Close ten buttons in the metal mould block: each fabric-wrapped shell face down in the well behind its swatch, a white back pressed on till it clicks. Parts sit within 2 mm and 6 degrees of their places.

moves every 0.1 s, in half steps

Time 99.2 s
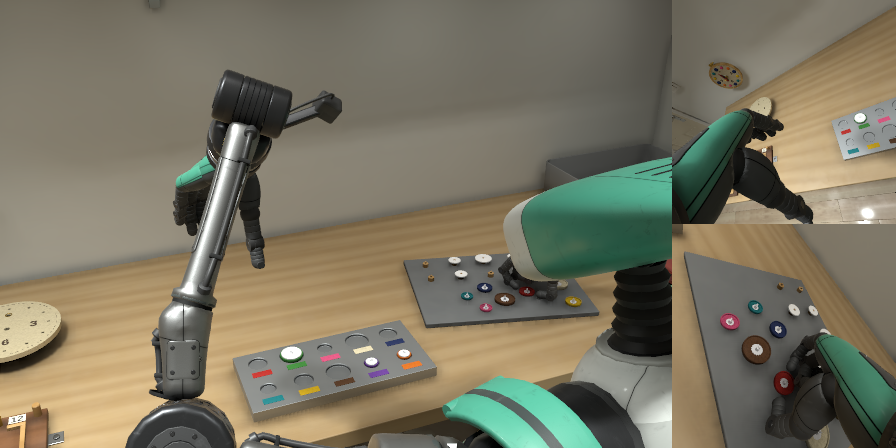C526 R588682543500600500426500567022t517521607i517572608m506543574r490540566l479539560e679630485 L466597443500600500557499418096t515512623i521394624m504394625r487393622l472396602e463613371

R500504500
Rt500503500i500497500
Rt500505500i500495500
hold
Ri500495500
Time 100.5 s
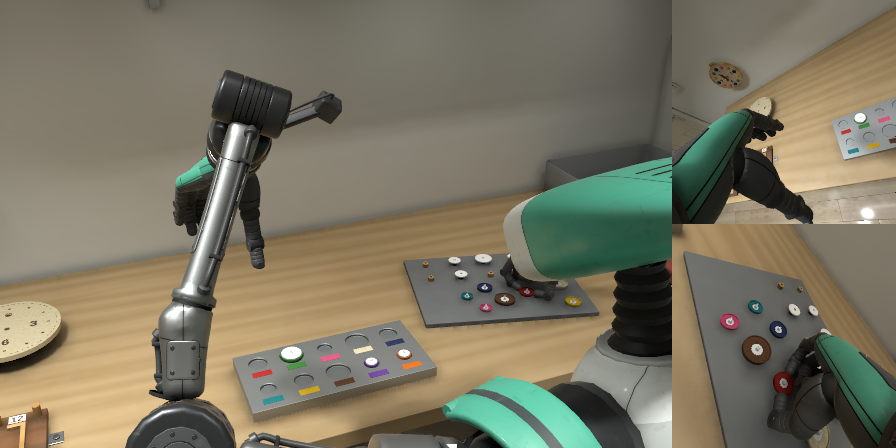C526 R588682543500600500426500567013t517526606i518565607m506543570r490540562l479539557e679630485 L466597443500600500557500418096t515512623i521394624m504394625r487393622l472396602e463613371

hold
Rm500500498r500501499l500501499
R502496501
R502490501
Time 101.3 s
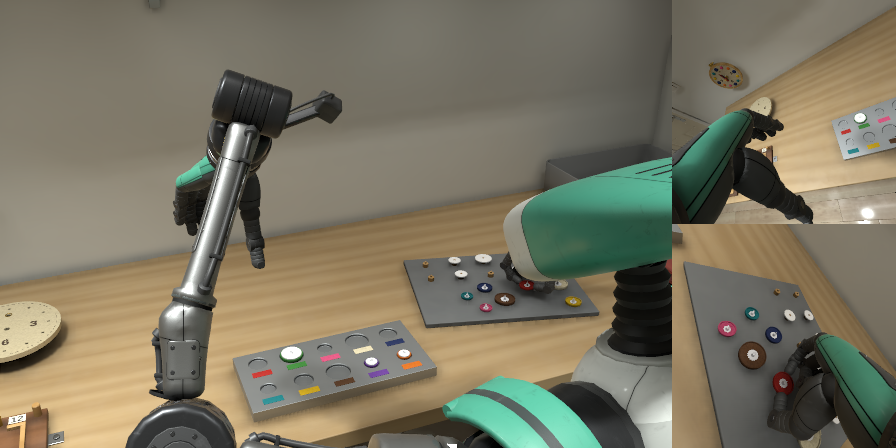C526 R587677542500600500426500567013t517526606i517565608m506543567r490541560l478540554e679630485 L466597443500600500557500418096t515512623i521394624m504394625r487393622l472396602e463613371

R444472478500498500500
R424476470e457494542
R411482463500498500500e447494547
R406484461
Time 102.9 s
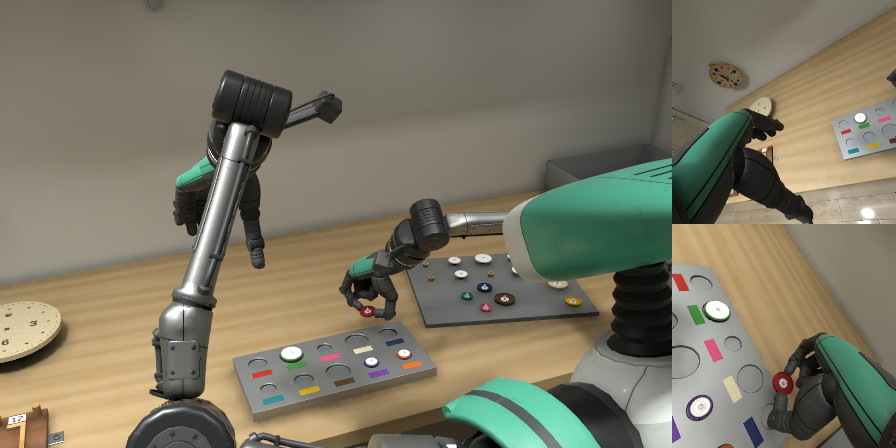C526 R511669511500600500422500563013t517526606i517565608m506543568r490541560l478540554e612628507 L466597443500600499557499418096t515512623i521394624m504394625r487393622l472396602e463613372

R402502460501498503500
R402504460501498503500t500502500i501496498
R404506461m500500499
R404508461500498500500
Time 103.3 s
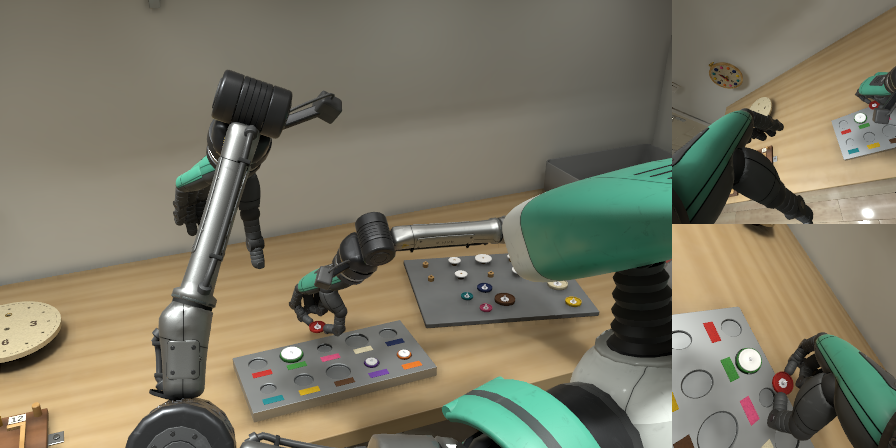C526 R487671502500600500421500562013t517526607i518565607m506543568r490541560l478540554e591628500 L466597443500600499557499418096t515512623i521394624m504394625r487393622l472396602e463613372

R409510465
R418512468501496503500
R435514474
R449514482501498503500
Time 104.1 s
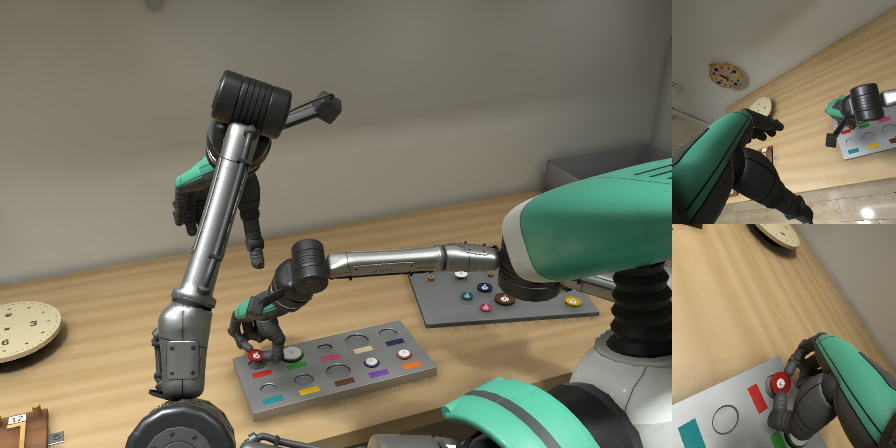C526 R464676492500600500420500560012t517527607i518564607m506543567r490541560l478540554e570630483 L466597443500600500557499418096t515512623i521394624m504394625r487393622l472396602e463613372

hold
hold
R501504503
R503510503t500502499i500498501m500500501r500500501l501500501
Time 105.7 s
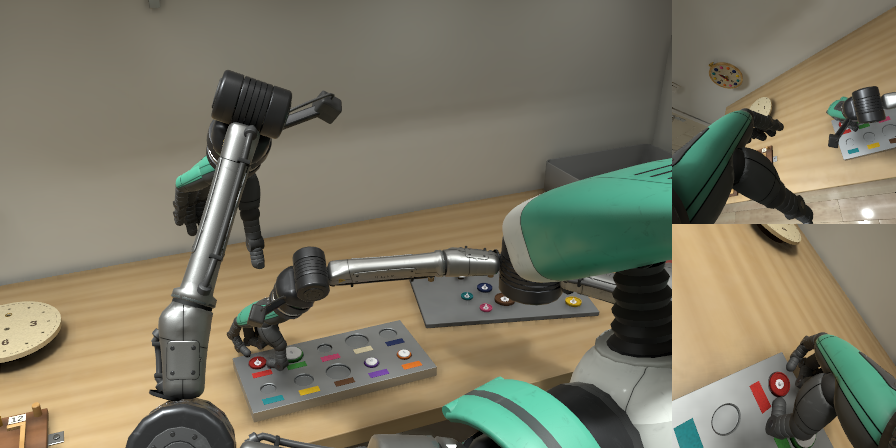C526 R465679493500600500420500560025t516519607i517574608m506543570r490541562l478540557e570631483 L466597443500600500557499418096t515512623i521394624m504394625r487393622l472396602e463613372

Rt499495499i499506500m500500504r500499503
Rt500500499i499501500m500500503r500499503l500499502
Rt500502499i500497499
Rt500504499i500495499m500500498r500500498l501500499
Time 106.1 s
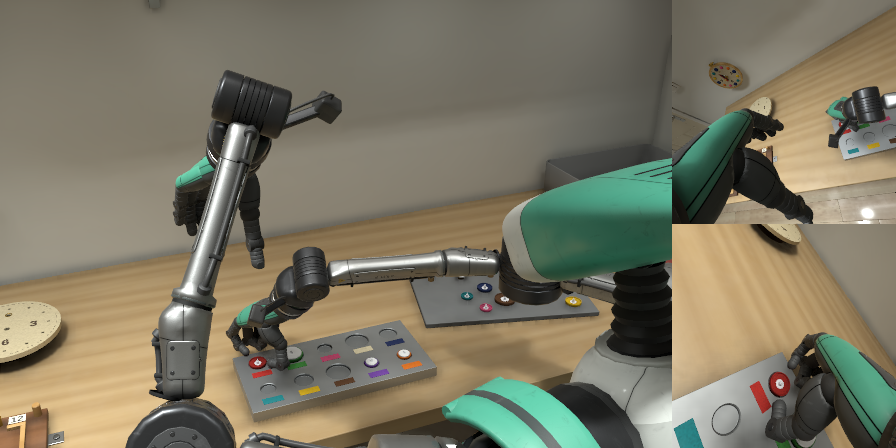C526 R465679493500600500420500560027t516518606i516576607m506543574r490540566l478539559e570631483 L466597443500600500557499418096t515512623i521394624m504394625r487393622l472396602e463613372

Rm500500497l501501497
Rt500502500i500498500m500500497r500500497
Rm500500498r500500498
R500492500r500500499
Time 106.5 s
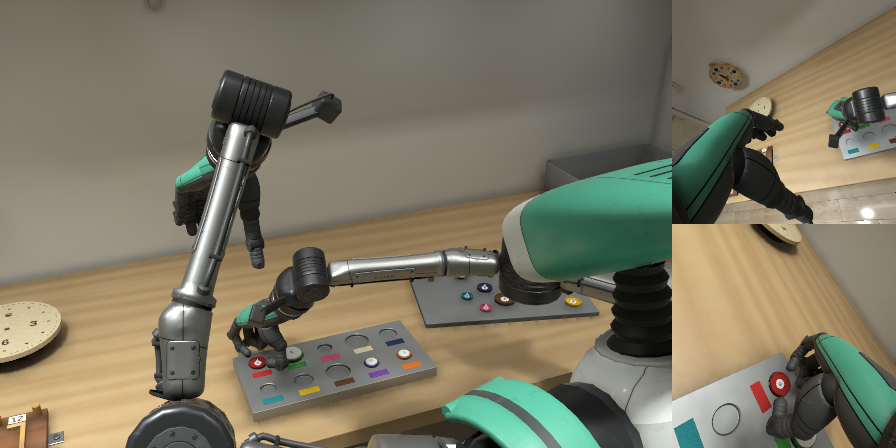C526 R465679493500600500420500560022t516521606i517572607m506543570r490540562l479540556e570631483 L466597443500600500557499418096t515512623i521394624m504394625r487393622l472396602e463613372

R500486500t500498501i499502501m500500502r500500502l500500502
R501480498i499503501m500500504r500501503l500499503
R504476501t501502500i500499500m500500504r500500504l500499503
R515474512i501497499m500500501r500500501l500500501
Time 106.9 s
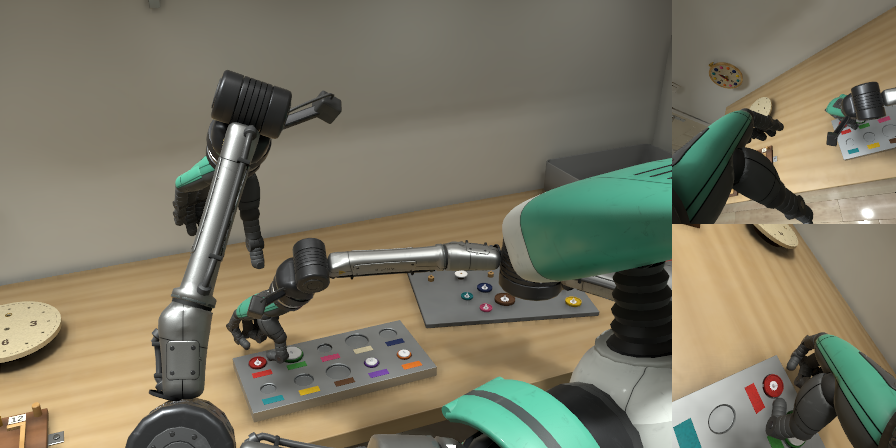C526 R465675493500600500420500560022t516521606i517573607m506543574r490540566l479539559e570629483 L466597443500600500557499418096t515512623i521394624m504394625r487393622l472396602e463613372

R530476524t500501500i500498500m500500501r500500501l500500501
R549478541500504500500t500501500
R563482555t500502500i500498500m500500498r500500498l501500498
R575486563500504500500t500500499i500499500m500501500r500499500l501500500
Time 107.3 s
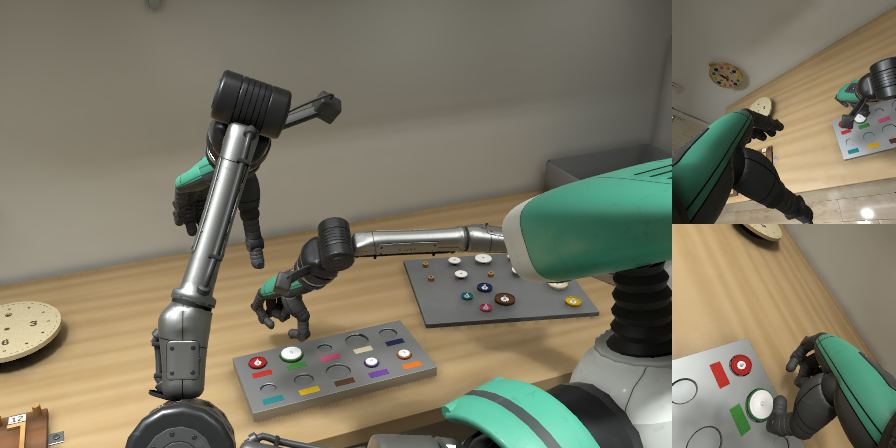C526 R476671503499600501421499561019t517523606i517570607m506543573r490540565l479539558e579627492 L466597443500600500557499418096t515512623i521394624m504394625r487393622l472396602e463613372

R582488566498504499500t501500500m500500501r500500501
R584490569498504499500t500500501l500500501
R584494569501504498500
R582496568501506498500
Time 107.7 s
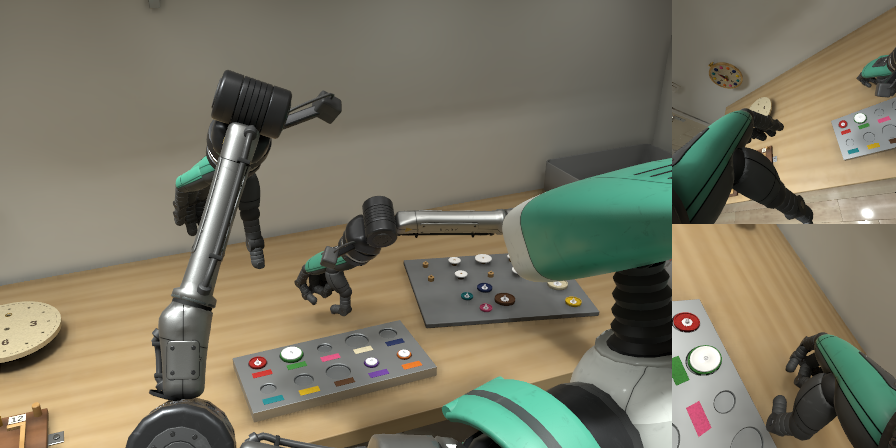C526 R494669518500600501423499564019t517523607i517570607m506543575r490540566l479539559e596627502 L466597443500600500557499418096t515512623i521394624m504394625r487393622l472396602e463613372

R582496568
R581498570498504499500t500500499
R583498571498504499500
R582500568500506500500
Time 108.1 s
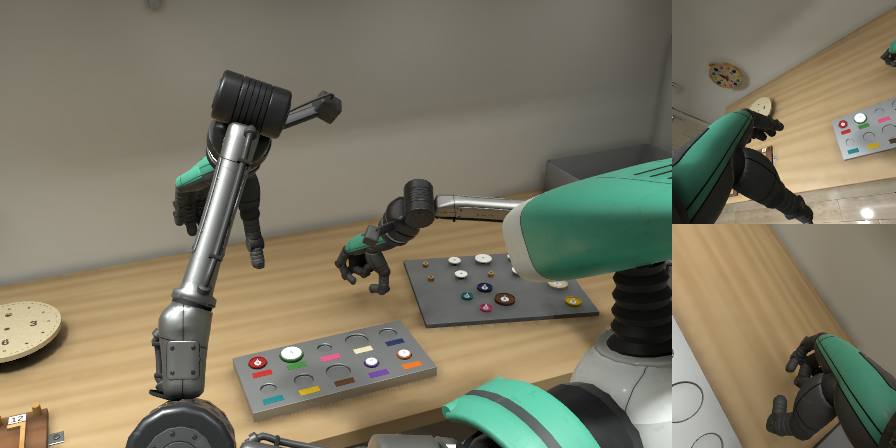C526 R512669533500600500425500567019t517523606i517570607m506543575r490540566l479539559e613628507 L466597443500600500557499418096t515512623i521394624m504394625r487393622l472396602e463613372

R582500568
R582502568500504500500
R583502571500504500500
R584504569500506500500
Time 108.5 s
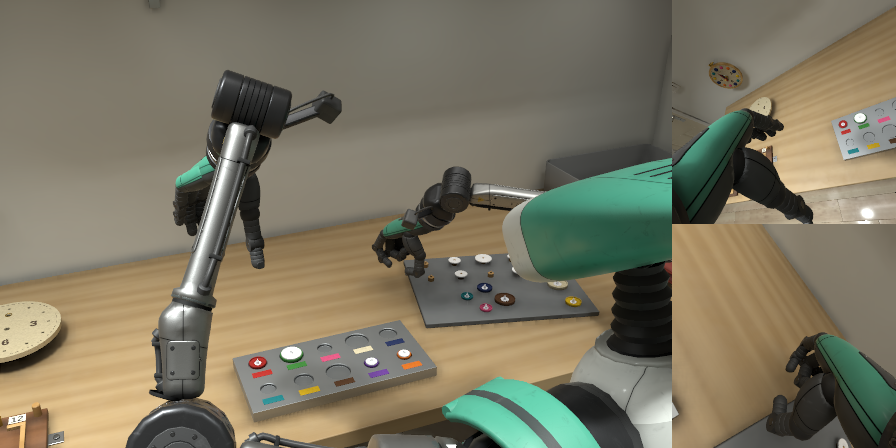C526 R529669548499600500428499569019t517523606i517570607m506543575r490540566l479539559e627629508 L466597443500600500557499418096t515512623i521394624m504394625r487393622l472396602e463613372

R584506569
R582508568501504498500
R580510567501506498500
R575512563500506500500
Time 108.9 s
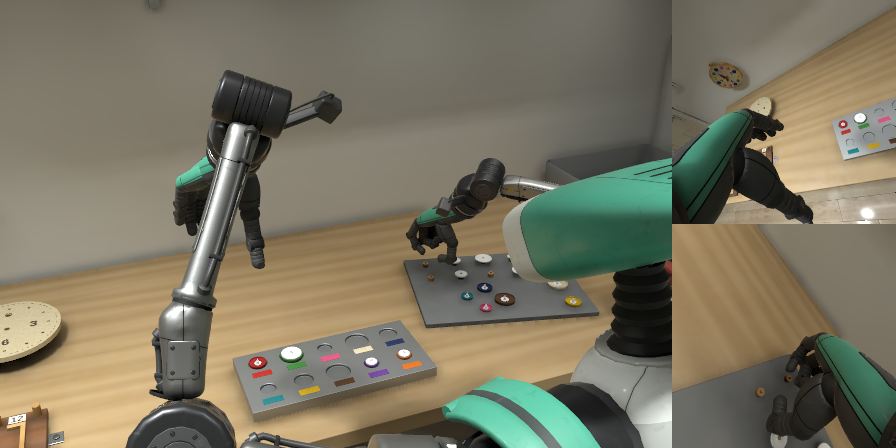C526 R545671561500600500430500571019t517523606i517570607m506543575r490540566l479539559e638631507 L466597443500600500557499418096t515512623i521394624m504394625r487393622l472396602e463613372

R568514559500504500500
R558516547500504500500
R543518535500504500500
R527518520500504500500
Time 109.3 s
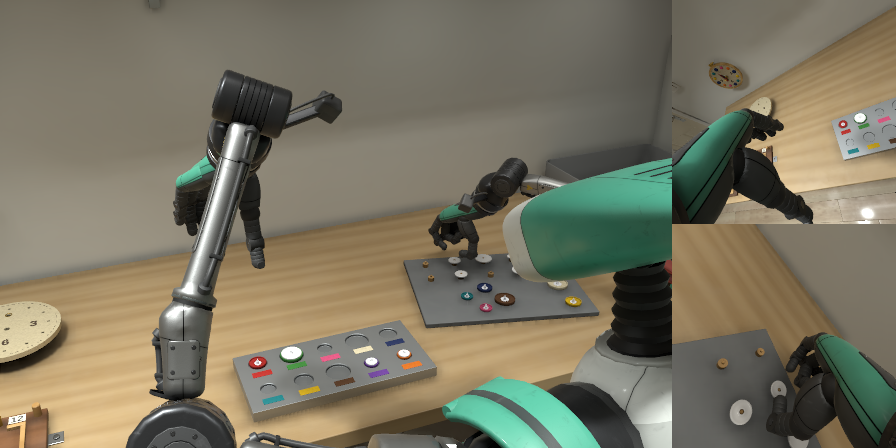C526 R558675573500600500432500574019t517523606i517570607m506543575r490540566l479539559e643632506 L466597443500600500557499418096t515512623i521394624m504394625r487393622l472396602e463613372

R513514511
R505508504
hold
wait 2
R498500499
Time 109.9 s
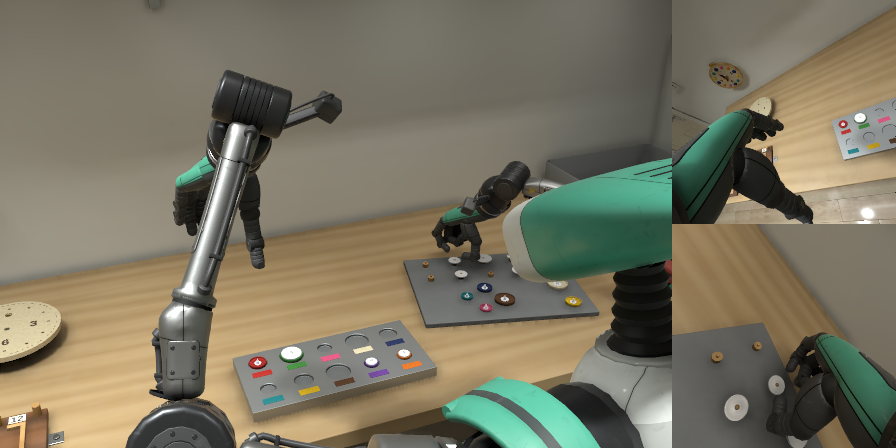C526 R559677574500600500433500574019t517523606i517570607m506543575r490540566l479539559e644633506 L466597443500600500557499418096t515512623i521394624m504394625r487393622l472396602e463613372

R497502497
R497508497500502500500
R501514498
R500514500
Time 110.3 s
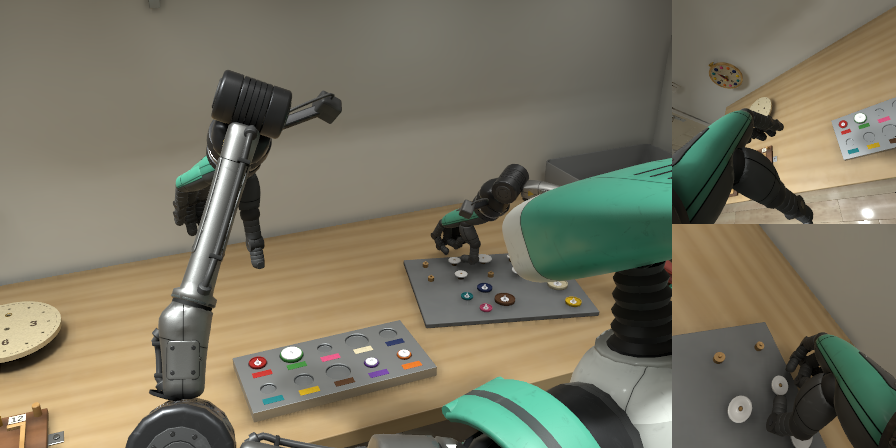C526 R558679573500600500433500575019t517523606i517570607m506543575r490540566l479539559e643634506 L466597443500600500557499418096t515512623i521394624m504394625r487393622l472396602e463613372

R500510500
R500506500
hold
hold
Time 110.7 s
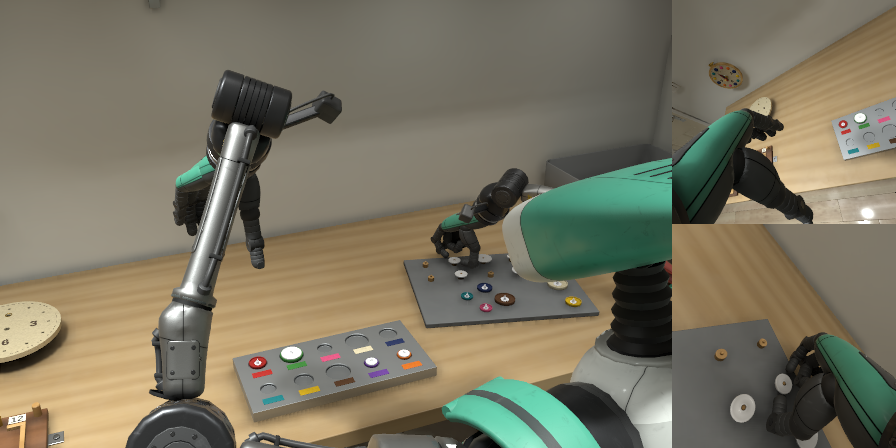C526 R558680573500600500434500575019t517523606i517570607m506543575r490540566l479539559e643634506 L466597443500600500557499418096t515512623i521394624m504394625r487393622l472396602e463613372

Rt500502500i500498500
Rt501505500i501495500
hold
Ri500495500
Rt500502500i500495500
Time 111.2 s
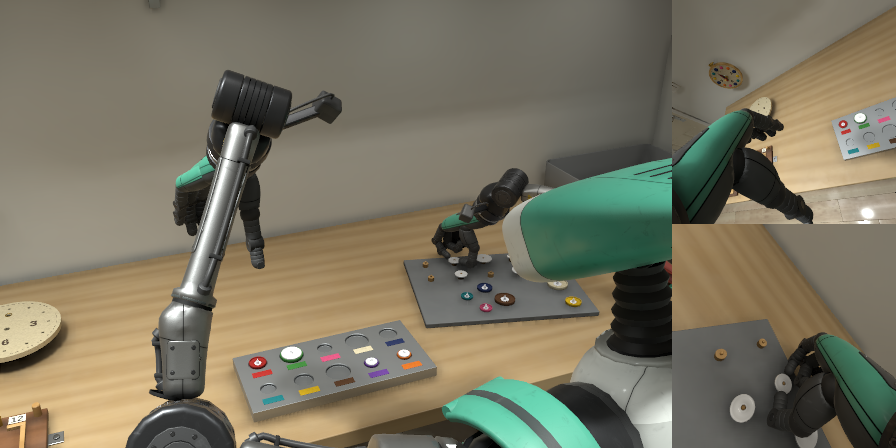C526 R558680573500600500434500575012t518527606i518566607m506543575r490540566l479539559e643634506 L466597443500600500557499418096t515512623i521394624m504394625r487393622l472396602e463613372

Ri500495500
Rt499498500i500499500
Rt500501499i500498499m500500497r500500498l500500498
Rr500500497
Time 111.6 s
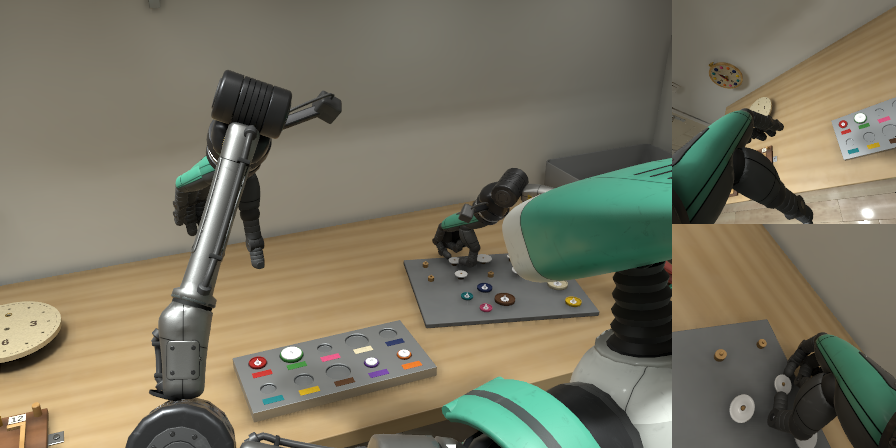C526 R558680573500600500434500575011t517527606i518563608m506543574r490540566l479539559e643634506 L466597443500600500557499418096t515512623i521394624m504394625r487393622l472396602e463613372

Rt500503499i500497498m500500497r500500497l501500497
Ri501496499m500500497r500500497
Rm500500497r500500497l501501498
Rm500500497r500500497l500501498
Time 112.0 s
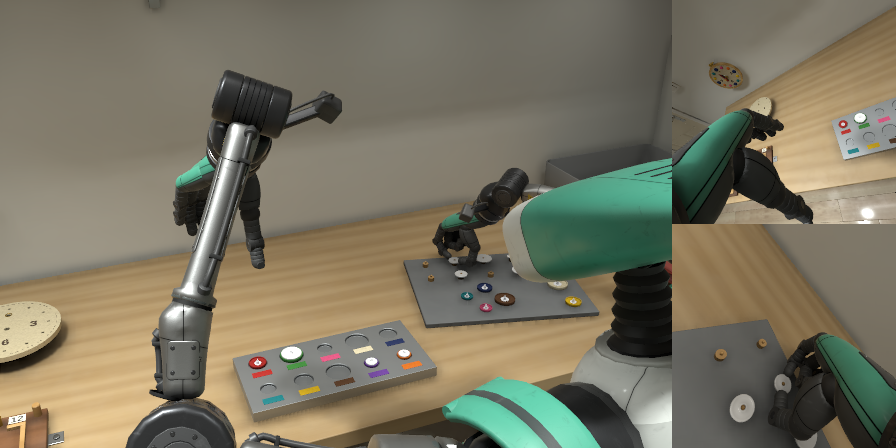C526 R558680573500600500434500575010t517529606i518563608m506543569r490540561l479540555e643634506 L466597443500600500557499418096t515512623i521394624m504394625r487393622l472396602e463613372

Rm500500497r500501498
R500494500
R500488500
R500480500
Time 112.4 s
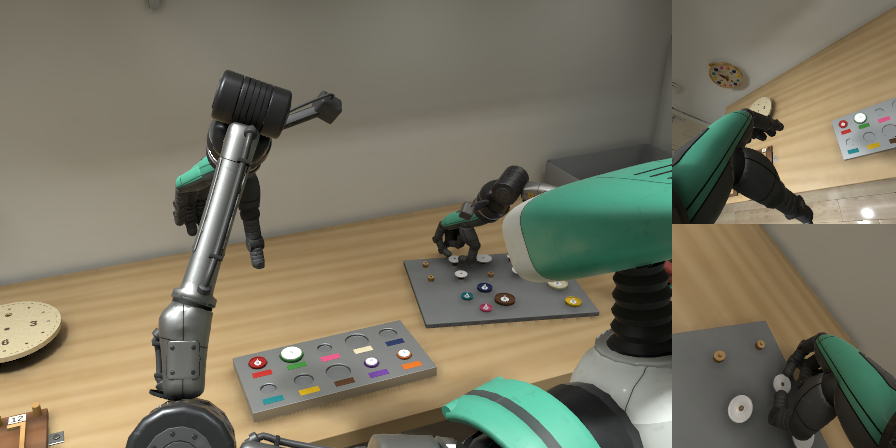C526 R558679573500600500434500575010t517529606i518563608m506543567r490541560l479540554e643634506 L466597443500600499557499418096t515512623i521394624m504394625r487393622l472396602e463613372

R497476497
R486474486500498500500t500502499m500501500r499501499l500501499
R471474475
R453476459500496500500
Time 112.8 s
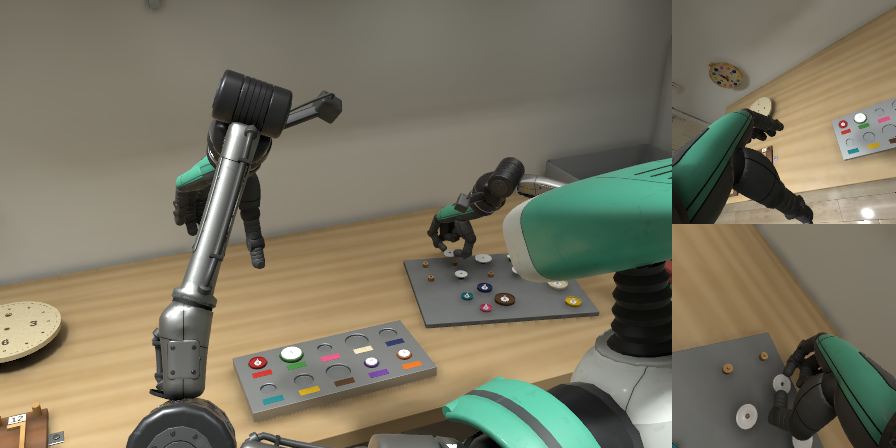C526 R554673570500600500433500574010t518529607i518563608m506544566r490542559l478541554e642632506 L466597443500600500557499418096t515512623i521394624m504394625r487393622l472396602e463613372

R436480447
R427484437500496500500
R420488433500494500500
R419490430500494500500
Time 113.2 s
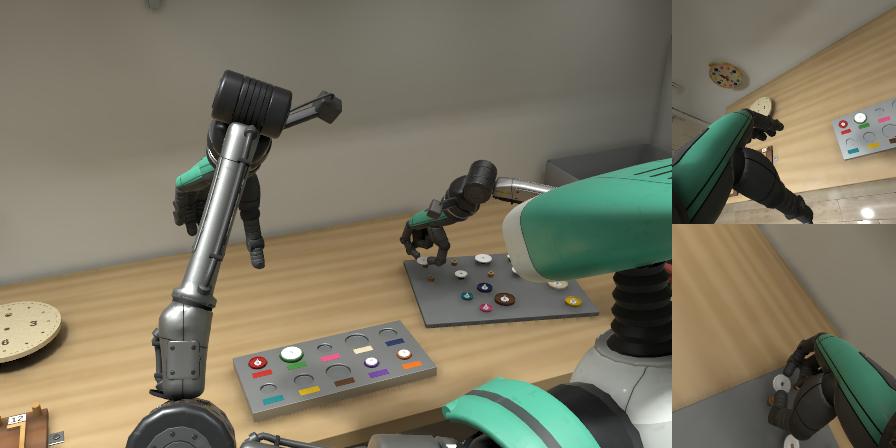C526 R538670556500600500430500571010t518529607i518563608m506544567r490542559l478541554e635631508 L466597443500600499557499418096t515512623i521394624m504394625r487393622l472396602e463613372

R417492429500496500500e449488505
R417494429500496500500
R419496430500494500500
R419498430
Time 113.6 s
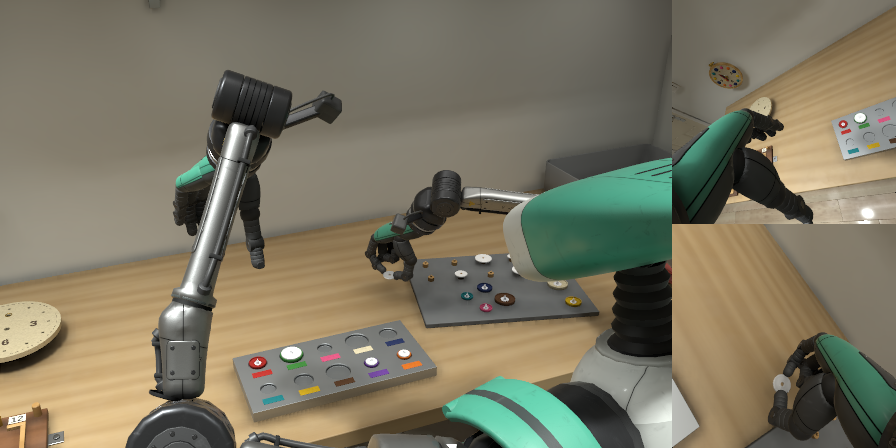C526 R520669541500600500428500569010t518529607i518563608m506544567r490542559l478541554e623629508 L466597443500600500557499418096t515512623i521394624m504394625r487393622l472396602e463613371

R418498432500496500500
R418498432500494500500
R419500430
R417500429500496500500
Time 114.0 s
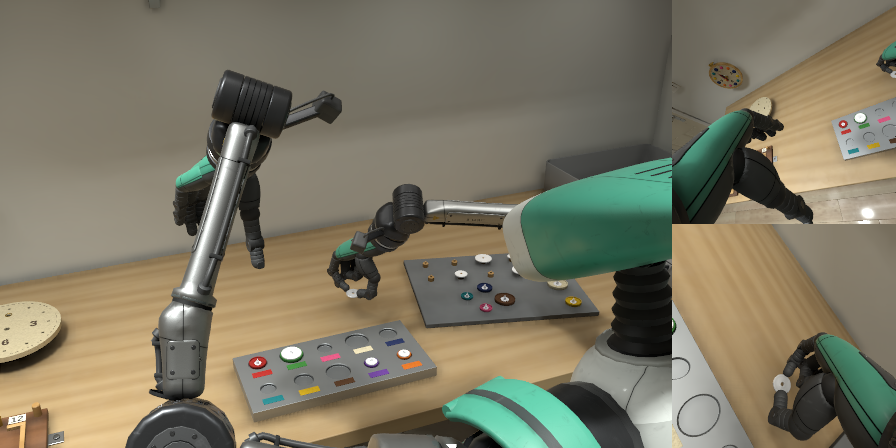C526 R503669526500600500426500567010t518529607i518563608m506544567r490542559l478541554e608628506 L466597443500600499557499418096t515512623i521394624m504394625r487393622l472396602e463613371

R417502429500494500500
R419502430
R419504430499496502500
R419506430499496502500
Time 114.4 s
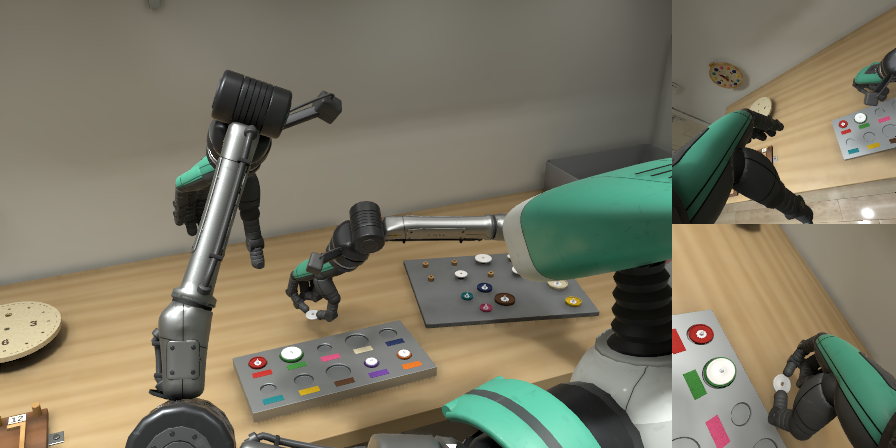C526 R485670510500600500423500564010t518529607i518563608m506544567r490542559l478541554e591628500 L466597443500600499557499418096t515512623i521394624m504394625r487393622l472396602e463613371

R420508433500496500500
R425508437502494501500
R432510441
R445514452499496502500
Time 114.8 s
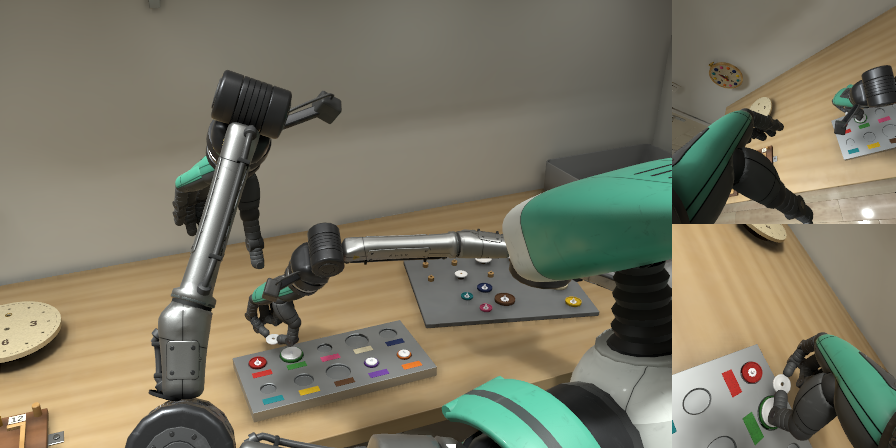C526 R469672497500600500421500561010t518529607i518563608m506544567r490542559l478541554e576628489 L466597443500600499557499418096t515512623i521394624m504394625r487393622l472396602e463613371

R458516463500496500500
R472514477502496501500
R485512488
R495508496499498502500
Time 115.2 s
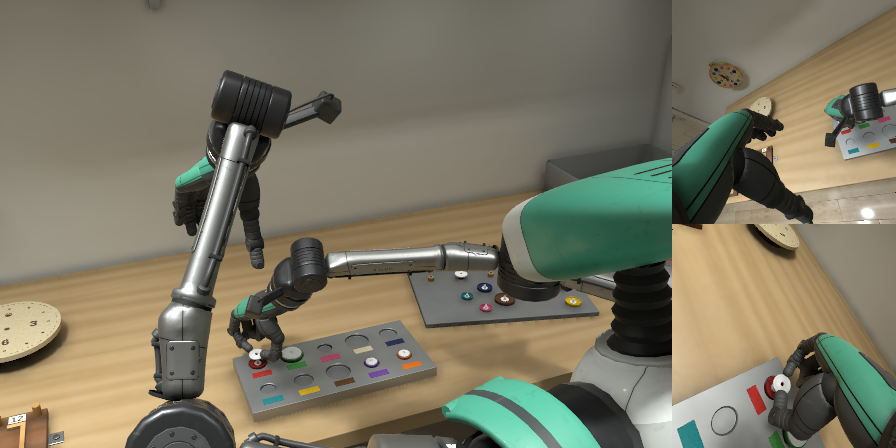C526 R464675492500600500420500559010t518529607i518563608m506544567r490542559l478541554e569629482 L466597443500600500557499418096t515512623i521394624m504394625r487393622l472396602e463613371

hold
hold
hold
R503500499
R503504499
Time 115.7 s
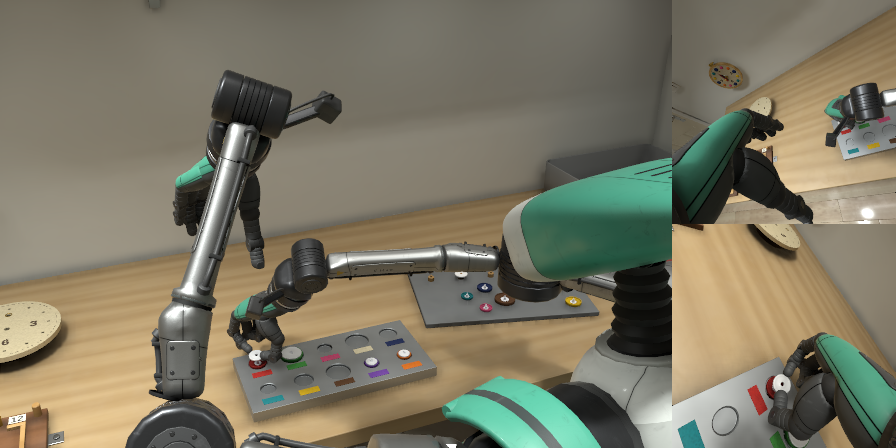C526 R464676492500600500419500559010t518529607i518563608m506544567r490542559l478541554e570630483 L466597443500600500557499418096t515512623i521394624m504394625r487393622l472396602e463613371

R502508501
R500508500
R501508498
R501506498
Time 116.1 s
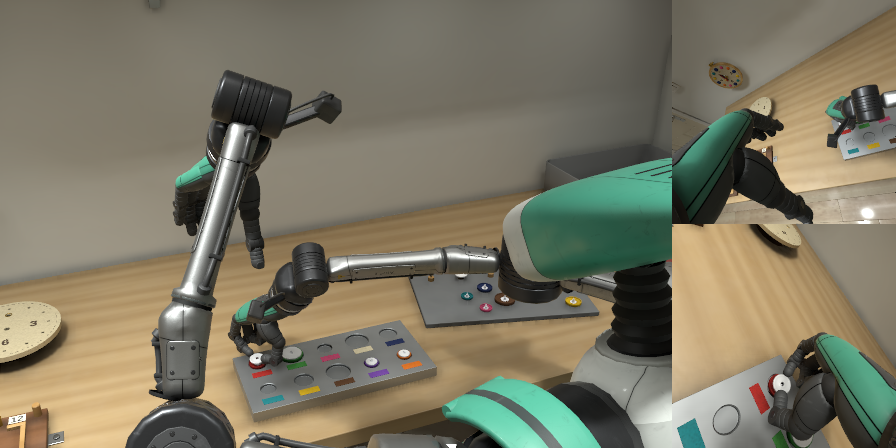C526 R464677493500600500419500559010t518529607i518563608m506544567r490542559l478541554e570630483 L466597443500600500557499418096t515512623i521394624m504394625r487393622l472396602e463613371

hold
hold
hold
Rt500501499i500498499
Rt501500500i500499500
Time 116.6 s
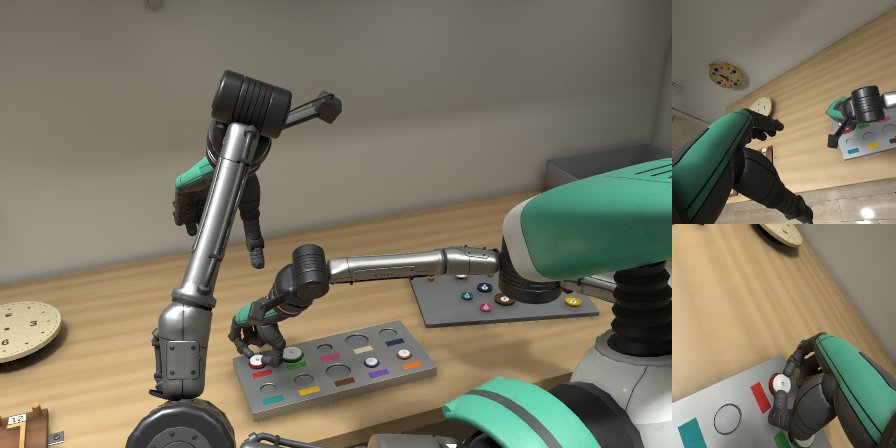C526 R464678492500600500419500559010t518529607i518563608m506544567r490542559l478541554e570631483 L466597443500600500557499418096t515512623i521394624m504394625r487393622l472396602e463613371

Rt500499500i500501500
Rt500498500i500502500
Rt499497500i500503500
Rt499497500i499504500m500500502r500500502l500500501
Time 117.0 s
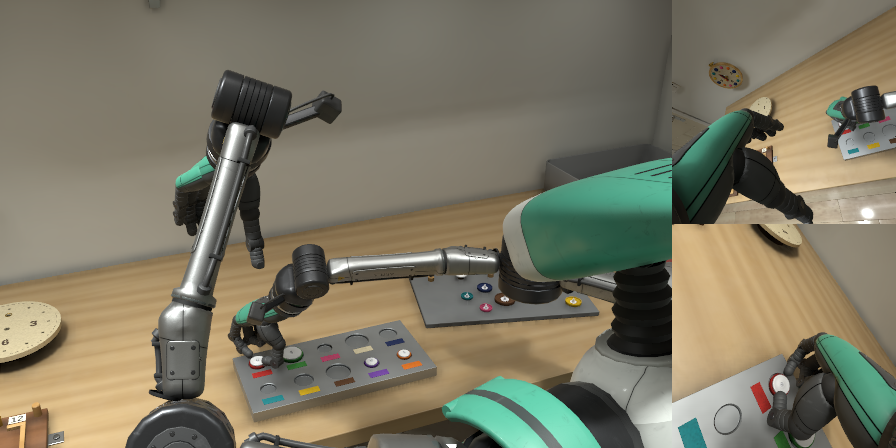C526 R464678492500600500419500559013t518527607i518565608m506544567r490542559l478541554e570631483 L466597443500600500557499418096t515512623i521394624m504394625r487393622l472396602e463613371

Rt499499500m500499505r500499504
Rm500500505r500499505l500500502
Rt500502499i500497499m500500505r500499505l501498505
R500496500t501505498i501494498m500500502r500500502l501498503
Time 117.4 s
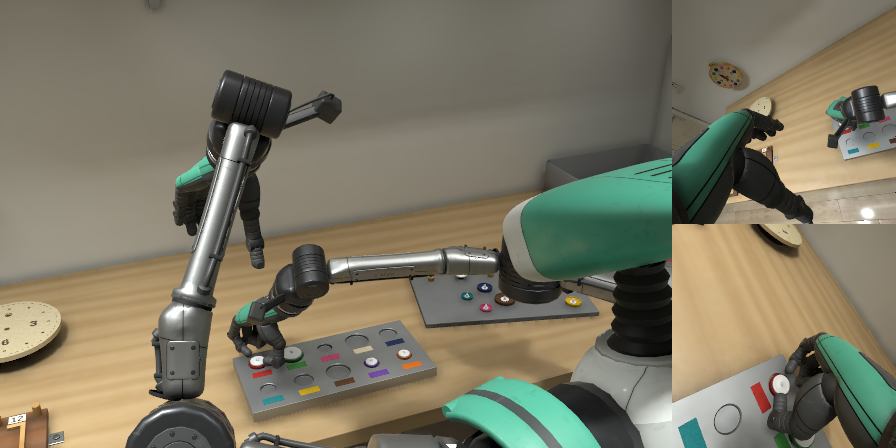C526 R464678492500600500419500559015t517526607i517567608m506544572r490540565l478540557e570631483 L466597443500600500557499418096t515512623i521394624m504394625r487393622l472396602e463613371

R501494498t501505500i501495500m500500502r500500502l501499503
R501494498i500496500
R500496500i500497501
Rt500502500
